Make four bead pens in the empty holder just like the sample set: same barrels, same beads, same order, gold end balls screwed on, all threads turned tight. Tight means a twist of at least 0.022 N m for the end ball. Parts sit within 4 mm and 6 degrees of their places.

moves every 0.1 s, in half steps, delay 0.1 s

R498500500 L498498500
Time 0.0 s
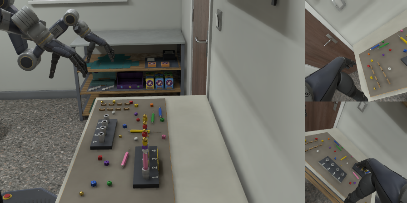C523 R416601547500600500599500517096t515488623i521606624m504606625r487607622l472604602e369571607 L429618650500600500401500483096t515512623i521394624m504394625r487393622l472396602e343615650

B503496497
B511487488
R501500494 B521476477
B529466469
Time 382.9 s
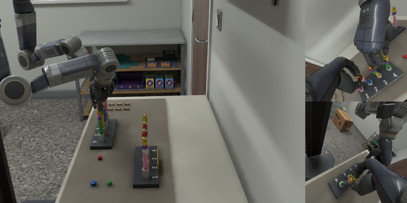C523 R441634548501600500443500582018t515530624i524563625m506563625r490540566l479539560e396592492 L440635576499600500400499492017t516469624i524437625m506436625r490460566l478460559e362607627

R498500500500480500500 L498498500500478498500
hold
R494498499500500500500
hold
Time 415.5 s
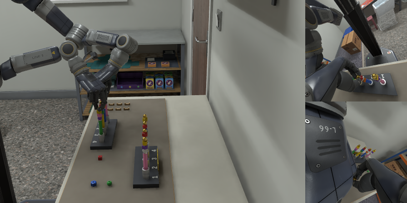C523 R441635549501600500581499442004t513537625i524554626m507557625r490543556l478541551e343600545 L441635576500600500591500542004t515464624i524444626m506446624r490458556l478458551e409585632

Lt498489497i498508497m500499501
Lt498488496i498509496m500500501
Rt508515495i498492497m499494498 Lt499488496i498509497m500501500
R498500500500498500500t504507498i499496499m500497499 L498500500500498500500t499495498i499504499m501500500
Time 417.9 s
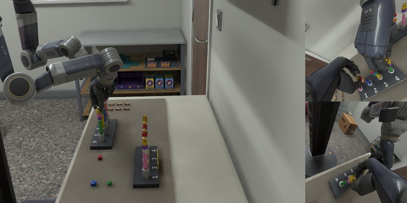C523 R441635549500600500444500583019t515530624i524564625m506564625r490540566l478540559e394593492 L441635576500600500400500492018t515469624i524436625m506436625r490460566l479461560e359607626

R496498499
hold
hold
Rt500501500i500499500m500499500 L498500502t500499500m500501500
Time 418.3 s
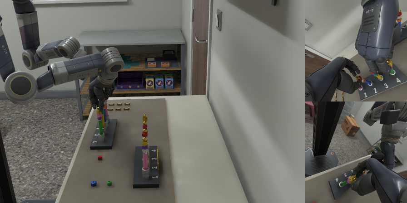C523 R441635549500600500444500583019t515530624i524564625m506564625r490540566l478540559e394593492 L441635576500600500400500492018t515469624i524436625m506436625r490460566l479461560e359607626

R498500500t500504500i500496500m500496500 L497500504t500496500i500504500m500504500
hold
R496500499498504500500t500504500i500496500m500496500 L496500501500502500500t500496500m500504500
R496500499498514500500t500504500i500495500m500496500 L498500502500514500500t500496500i500504500m500504500
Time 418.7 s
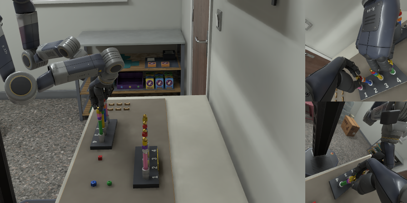C523 R441635549500600500445500584012t515533624i524560625m506560625r490540566l478540559e393593492 L441635577500600500400500493011t515466624i524440625m506440625r490460566l479461560e358607626

R496498501500530500500t500504500m500496500 L500500502500530500500t500496500i500504500m500504500
R498498502500550498500t500499500i500495500m500501500 L500498502500552500500t500498500i500504500m500502500
R498500502500568500500i500495500m500501500e429534507 L498498502500568500500i499500500
R498500500500576500500t501504499i499499499m500498499 L498498500500574500500t500493498i499502499m500502499r500500499l500500499
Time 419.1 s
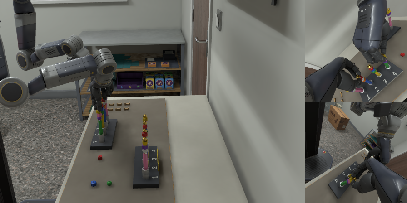C523 R440635549500600500478500598009t514533624i524555626m506559625r490540566l478540559e382599493 L441635577499600500404499529008t516465625i524442626m506443625r490460566l479461560e352607624

R498500500500576500500t501510497i499498498m500495498r500500498l501500499 L498498500500578498500t500487496i498504498m500504498r500500497l501500497
R498498502500576500500t502515495i498496497m499492497r500500497l501500497 L500500502498578498500t500485494i499508497m500505497
R498498502498576500500t502514495m499492497 L500500502498578500500t501487495i498509497m500504498r500500497
R500498502498576498500t502513496i499496499r500500497 L498498500500578500500t501487495i498511496r500500497l501500497e567494545
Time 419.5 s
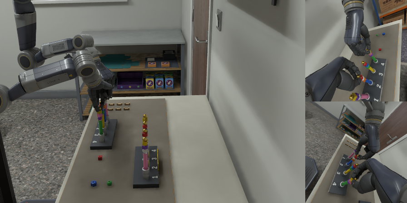C523 R440635549499600500536500593004t514537623i523553624m506559625r490540563l479540557e364606504 L441635577500600500436500577003t516461624i524441626m506446623r490460563l479461557e359607626

R500498502498576498500m500491496r500500497l500500498 L498498500500578500500t500488496m500501500
R498498500500576500500l500500498 L498498502500576502500r500500497
R498498500500576500500i500498499r500500497l500500498 L496498499500576502500m500500501r500500497l500500498
R498500500498576500500t505513496i500499500m499489495r500500497l500501498 L496498497498578500500t497492497i499509497m500497502
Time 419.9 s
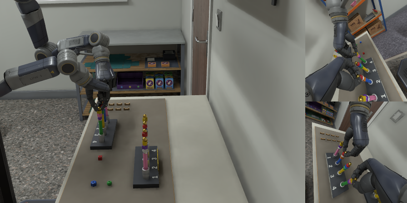C523 R440635549500600501582500557004t512537624i523551624m507560626r490540560l479540555e348606521 L441635577500600501490499599003t518462624i524441626m506447623r491460560l480461554e376603636

R498500498498572500500t505511497i500501500m498489495l500501498e461488546 L496498497498572500500r500499497l500499498
R498498498498544500500t503508498i500503501m498490496r500501497l500501498 L498498498500544500500
Rm499490496l500501498 Lt496492497l500499499
Rt501507498m500491496
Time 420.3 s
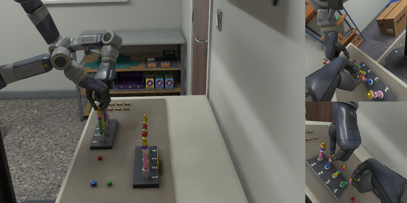C523 R441635549500600500596500526004t515537624i523553624m506559626r491541557l478541552e343605527 L441635577500600500525500597004t517462624i525441625m506446624r491460557l479460552e387599639

R496500497500500500500t501509497i500499500r499501499l500501499 Lt496490496m501500500r499499499l500499499
Lt497489496i498509497
Rt500508498m499493497 Li498508497m500501499
R498500500500498500500t500503499i500500499m500497499 L498500500500498500500t499495499i499503499m500501500
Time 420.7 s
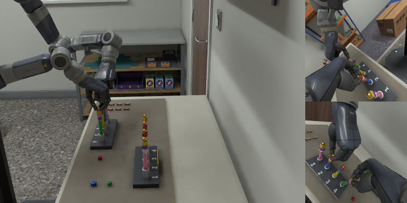C523 R441635549500600500596500526004t515537624i523552624m506559626r490542556l478542551e342605527 L441635577500600500524500597004t517462624i524442625m506446624r490459556l479459551e387599639

R498500500500494500500t500499500i500501500m500501500r501499500 L496500499500494500500t500501500i500499500m500499500r501501501l500501501
R496500499500480500500t500498500i500503500m500502500 L498498500500480500500t500502500i500498500m500498500
R496500499500464500500t500497500i500504501m500503500 L498498500500464500500t500503500i500497500m500496501
R498500500500442500500t500496500i500505501m500504500 L496500499500442500500t499504500i500496500m500495501
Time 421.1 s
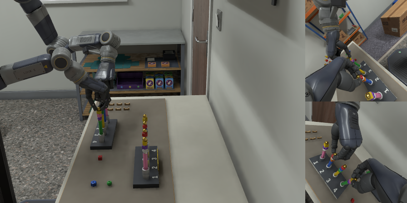C523 R440635549500600500591500541009t515535624i523555624m506561626r491541556l478542551e344605525 L441635577500600500509500600008t517465624i524440625m506444624r491460557l478460552e382601638

R498498498500422500500t500496500i500506501r500499502l500499501 L498500500500424500500i500496500m500496500
R498498498500414500500i500506500m500501499r499501505l501497503 L498498498500414500500t499503500i500498500m500496500r500501502l500500502
R498498500502412500500i501505500r499499505l500499503 L498498498500412500500t499502500m500496500r499499505l500499504
R498498500502410500500l501499506e593486406 L498498500502412498500t499501500m500497501r499499505l500500504
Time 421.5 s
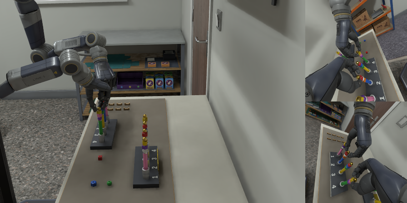C523 R440635549500600499550501587017t515531624i523562625m506563625r490541560l479540554e359607509 L441635577499600499448500586016t517469624i524436625m506439624r491460559l478460554e363607629

R498498500502410500500r500501504l500499504 L498498500502412498500t499501500i499500500r499500504
R498500498500412500500r500501504l501499504 L498500500500412500500t499501500r500501503l500500502
R498500500500412500500l500500502 L498500500500412500500r500500502
R498500502502412502500l500500502 L498500500502414498500r500500502l500500502
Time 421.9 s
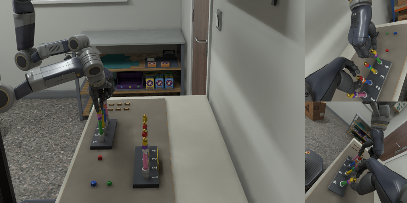C523 R440635548501600499484501599018t515531624i524563625m506563625r490541565l479539559e380600493 L441635577499600499406499534018t516470624i524436625m506437625r490460564l478460557e352607623

R500498502502416502500r500499501l500500501 L498500500502416498500r500500502
R500498502500442500500 L500498500500440498500
hold
R496498499500496500500 L496498501502496500500l501501501
